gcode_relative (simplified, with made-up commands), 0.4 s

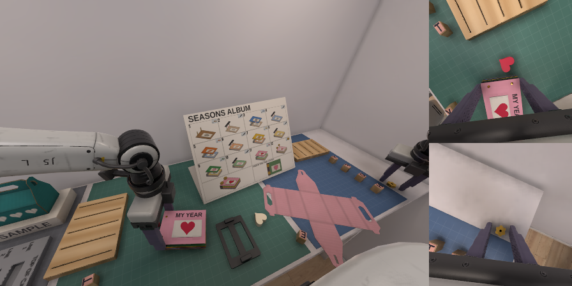R 188 -803 819, 7 -34 -94, -98 -19 0, 42. L 389 -2 842, -1 1 -100, 91 -41 -1, 90. Base. Head -26 36. Camera 149 -38 1263, 73 -35 -58, -43 -90 0

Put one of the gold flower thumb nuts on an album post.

T1 G91 G1 X0.0 Y0.0 Z0.0 A0.0 B0.0 C0.0 S17.8
T2 G91 G1 X-0.1 Y-0.1 Z-3.0 A0.0 B0.0 C0.0 S84.1
